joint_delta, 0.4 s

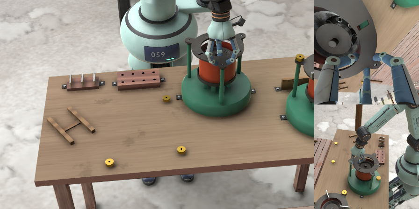R joints -26 10 114 -12 39 35, 416 183 224, 20 1 -98, 98 -1 20, 34, tips 0 -27 145, 21 12 145, -20 12 145. Torso joints 278. Base. Camera 1838 -93 1289, -75 2 -66, 8 100 -5

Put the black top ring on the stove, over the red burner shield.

R502503497507506492485t500532482i467481477m534481477
